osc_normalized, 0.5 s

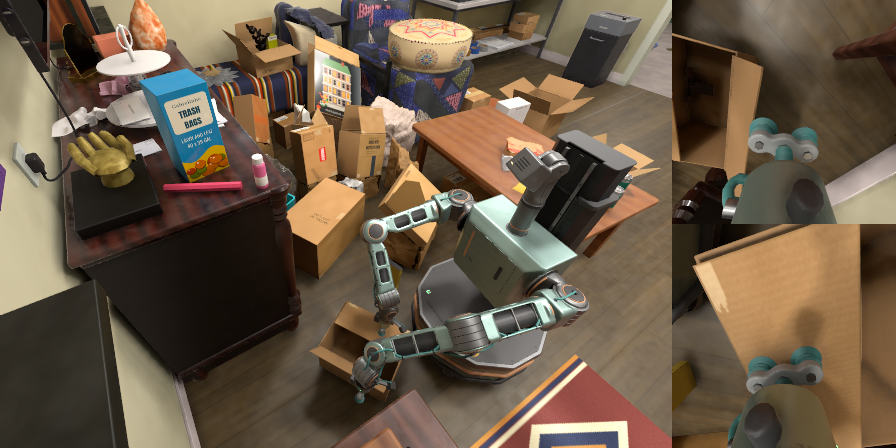R 437 -98 199, -1 0 -100, 81 59 -1, 40. L 669 128 337, 0 0 -100, 80 60 0, 40. Camera 919 449 1566, -29 -64 -71, -91 41 0

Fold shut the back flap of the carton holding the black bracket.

[0.000, 0.000, 0.000, 0.000, 0.000, 0.000, -1.00, -0.055, -0.102, -0.247, 0.000, 0.000, 0.000, -1.00]
